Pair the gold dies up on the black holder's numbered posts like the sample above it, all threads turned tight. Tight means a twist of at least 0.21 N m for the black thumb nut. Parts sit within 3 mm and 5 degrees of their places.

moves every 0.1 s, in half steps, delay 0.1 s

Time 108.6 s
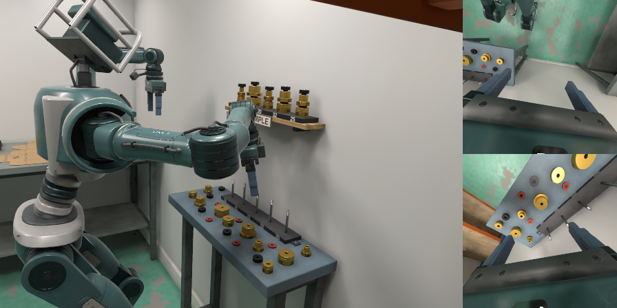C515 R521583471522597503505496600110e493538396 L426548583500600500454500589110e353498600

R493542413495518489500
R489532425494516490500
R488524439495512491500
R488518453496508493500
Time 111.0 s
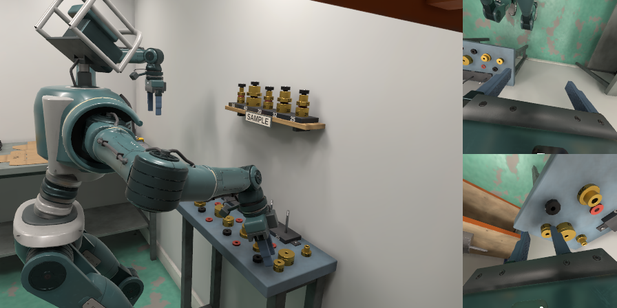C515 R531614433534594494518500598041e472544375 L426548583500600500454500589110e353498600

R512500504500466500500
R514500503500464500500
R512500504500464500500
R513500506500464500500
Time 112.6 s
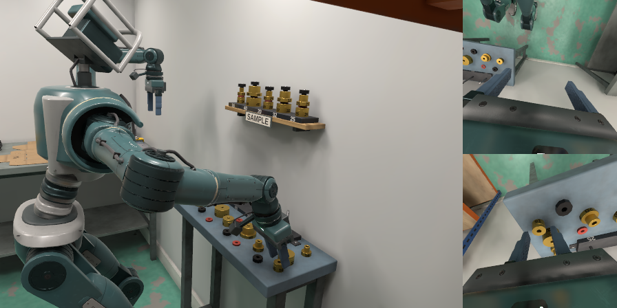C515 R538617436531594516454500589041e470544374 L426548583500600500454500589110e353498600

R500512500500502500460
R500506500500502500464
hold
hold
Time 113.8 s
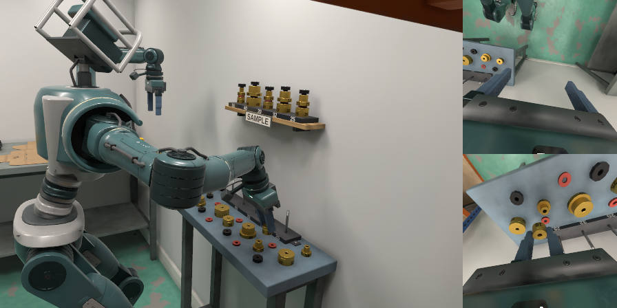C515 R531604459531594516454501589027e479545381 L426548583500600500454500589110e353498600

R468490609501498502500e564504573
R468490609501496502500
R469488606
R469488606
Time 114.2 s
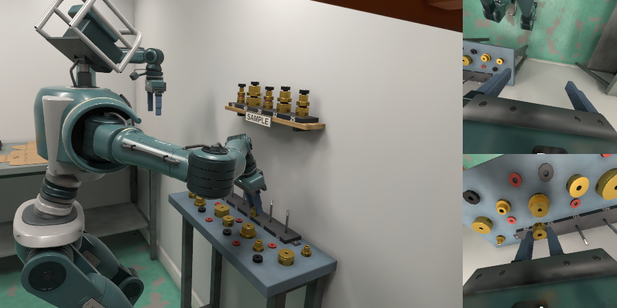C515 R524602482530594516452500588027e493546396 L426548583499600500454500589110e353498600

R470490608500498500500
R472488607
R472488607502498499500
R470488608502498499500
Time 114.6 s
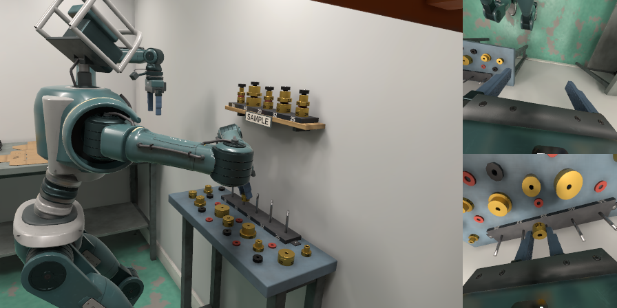C515 R517599505530594516451500587027e503548417 L426548583500600500454500589110e353498600

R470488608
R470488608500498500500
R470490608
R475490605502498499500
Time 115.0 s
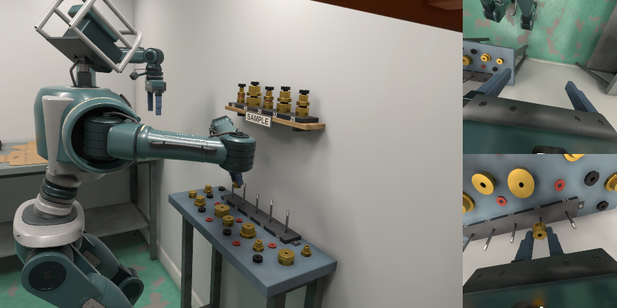C515 R511597527530594517450500587027e506547440 L426548583500600500454500589110e353498600

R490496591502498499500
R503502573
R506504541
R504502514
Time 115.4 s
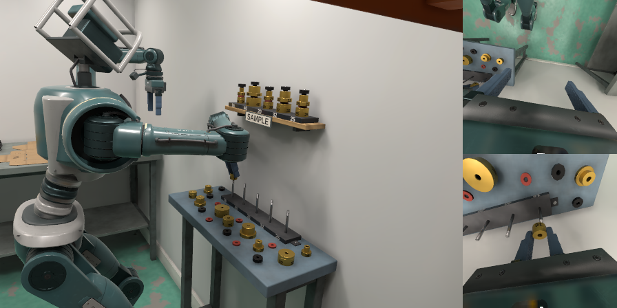C515 R509597545529594517449500586027e503547460 L426548583500600500454500589110e353498600

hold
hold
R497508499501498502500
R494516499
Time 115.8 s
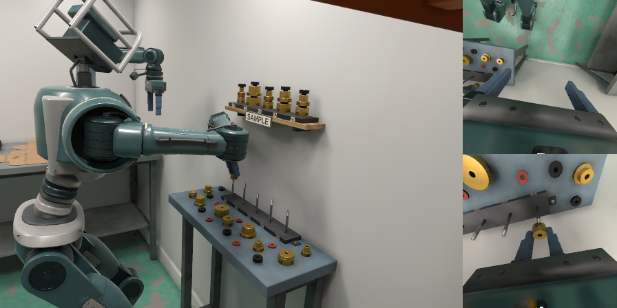C515 R509597546529594518449499586027e503547461 L426548583500600500454500589110e353498600

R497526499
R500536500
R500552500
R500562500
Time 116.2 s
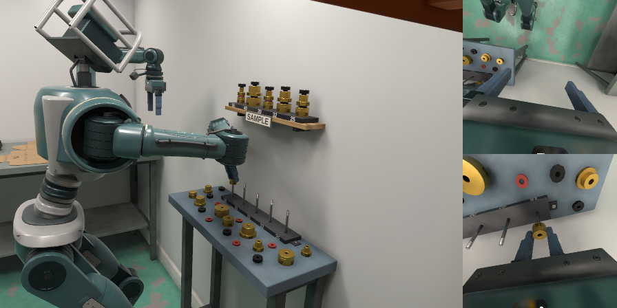C515 R508603546529594518449499586027e503550461 L426548583500600500454500589110e353498600

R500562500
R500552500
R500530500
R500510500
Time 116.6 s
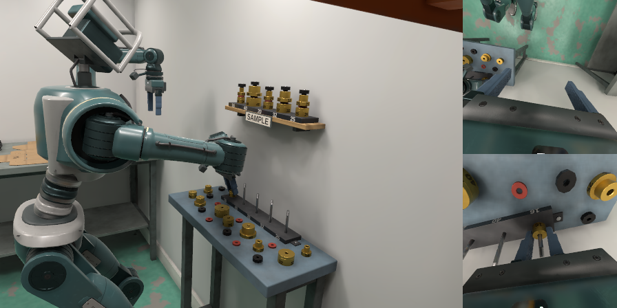C515 R508615546529594518449499586027e502556461 L426548583500600500454500589110e353498600

hold
hold
R500500500500500500510
R500500500500500500509
hold
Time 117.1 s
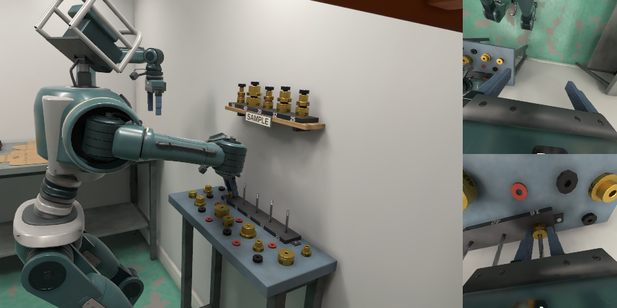C515 R508616546529594518449499586036e502556461 L426548583500600500454500589110e353498600

hold
R490496495
R471490483
R457490468
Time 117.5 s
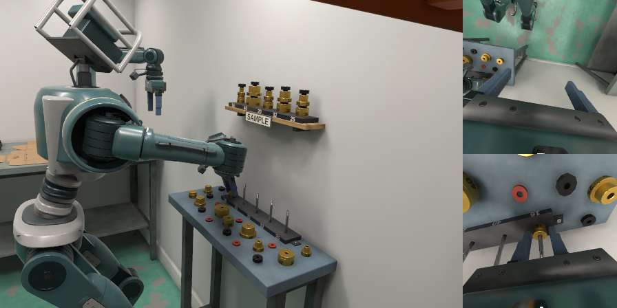C515 R506615544529594519449499586036e502556460 L426548583500600500454500589110e353498600

R449500456
R454508456
R464514461
R477512474
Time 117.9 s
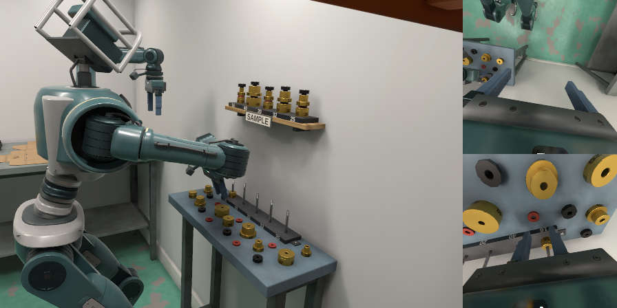C515 R497615536529594519449499586036e503556455 L426548583500600500454500589110e353498600

R490508487
hold
hold
hold
R501512502500498500500
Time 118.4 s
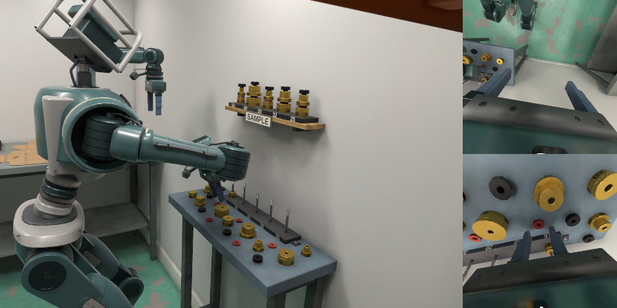C515 R495616534529594518449499586036e503557452 L426548583500600500454500589110e353498600

R501524502
R500526500498498501500
R500518500
R500510500
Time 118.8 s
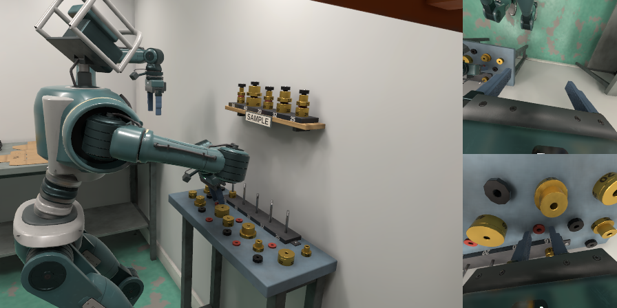C515 R495621534529594518448499585036e503559453 L426548583500600500454500589110e353498600

R500504500500500500464
R500500500
R500500500500502500500
hold
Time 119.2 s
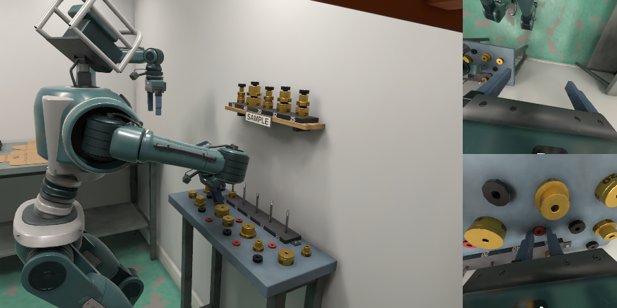C515 R495621534529594518448500585024e503559453 L426548583500600500454500589110e353498600

hold
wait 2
R504470502
R508438505
R521418511
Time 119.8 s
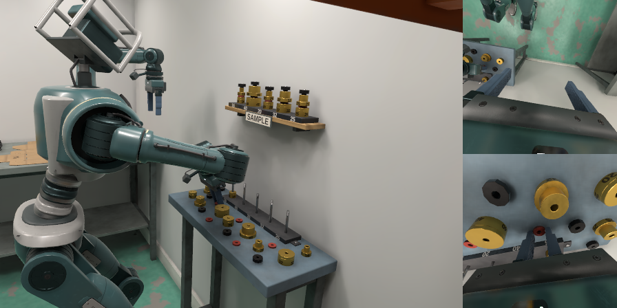C515 R496619534529594518448499586023e503558453 L426548583500600500454500589110e353498600

R533416520
R542420530
R545434538
R542466542502500499500
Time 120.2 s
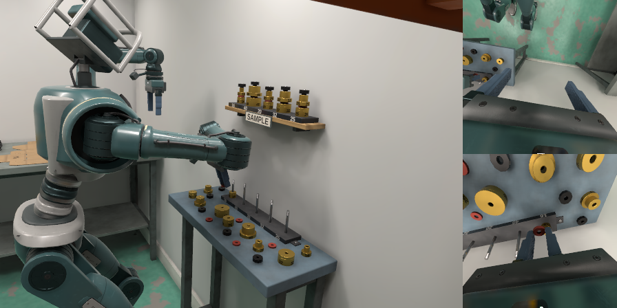C515 R503601539528594518448500586023e504547456 L426548583500600500454500589110e353498600

R535498542
R521510527
hold
hold
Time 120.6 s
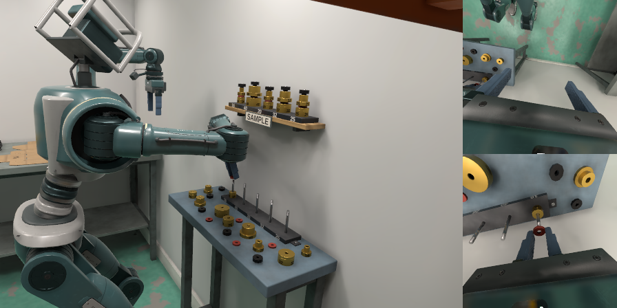C515 R509599546529594518448499586023e503547461 L426548583500600500454500589110e353498600

hold
R498508501
R498520501
R500534500
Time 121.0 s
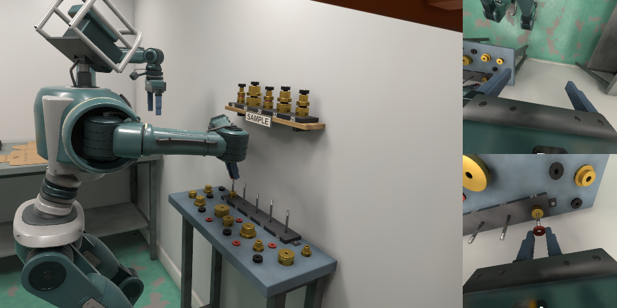C515 R509600546529594518448499586023e503548461 L426548583500600500454500589110e353498600

R500544500
R500552500
R500550500
R500534500
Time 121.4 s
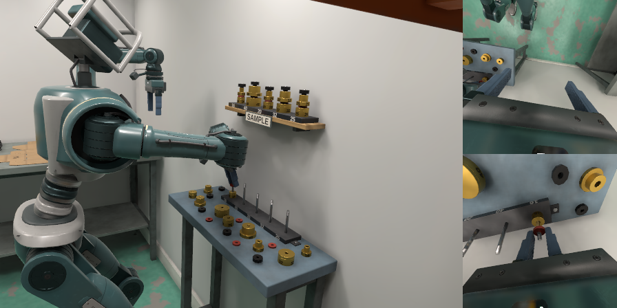C515 R509610546529594518448499586023e502553461 L426548583500600500454500589110e353498600

hold
hold
R500500500
R500500500500500500510
R500500500500500500509
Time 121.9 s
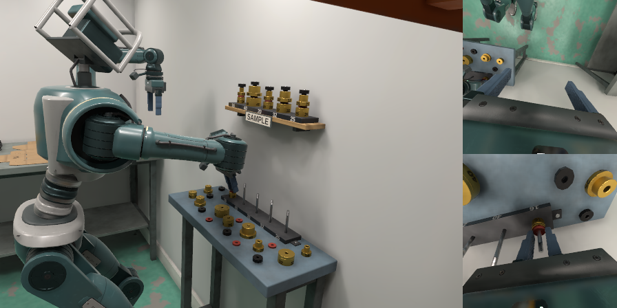C515 R509612546529594518449499586023e502554461 L426548583500600500454500589110e353498600

hold
hold
R495498496
R481490477
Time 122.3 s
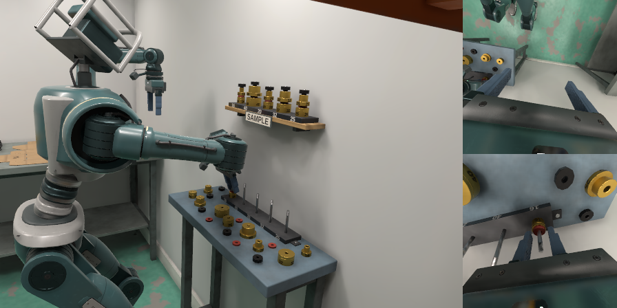C515 R509612546529594518448499586032e502554461 L426548583500600500454500589110e353498600

R471484450500502500500
R491486424500506500497
R519492409500508500500
R541498402498510501500
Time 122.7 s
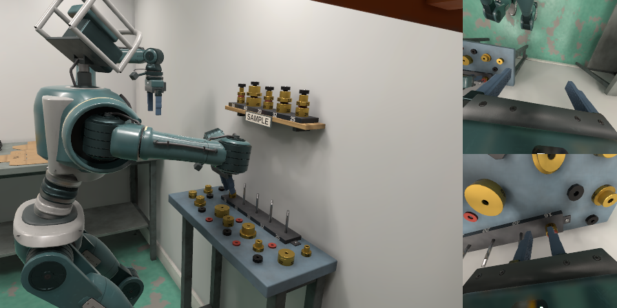C515 R507610532530594518451499587029e505552448 L426548583500600500454500589110e353498600

R548500402498510501500
R550500401498508501500
R549500404500508500500
R549502404500510500500
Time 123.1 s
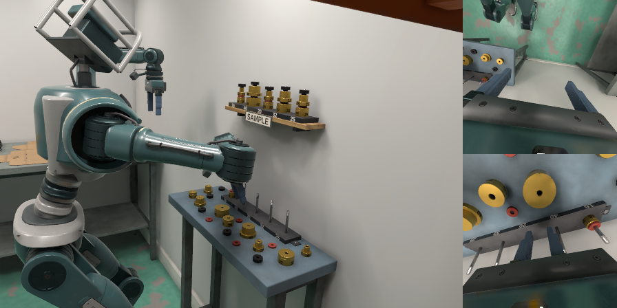C515 R518609511531594516457499590029e505551427 L426548583500600500454500589110e353498600

R551502403500510500500
R551502403500508500500
R549500404498508501500
R549500404498510501500
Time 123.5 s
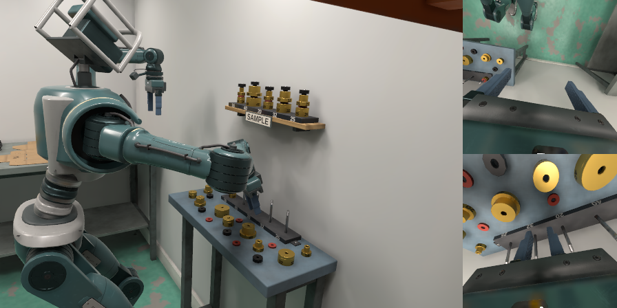C515 R527610493532594514462499593029e501550413 L426548583500600500454500589110e353498600

R552500405500510500500
R551502403500508500500
R549502404500508500500
R549502404499510498500
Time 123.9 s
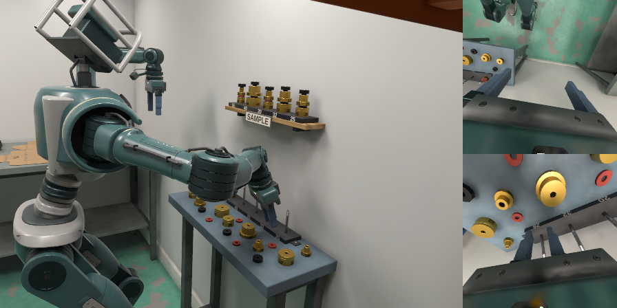C515 R539610470532594511469499595029e492548395 L426548583500600500454500589110e353498600

R551502407499510498500
R560504418500510500500
R567508437500510500500
R565514476500508500500
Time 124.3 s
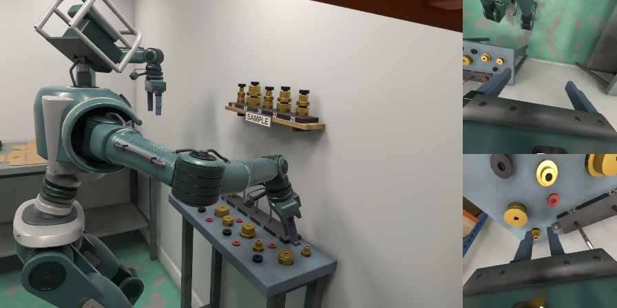C515 R550611454533594509475499597029e487547389 L426548583500600500454500589110e353498600

R556516510500506500500
R533510520
hold
hold
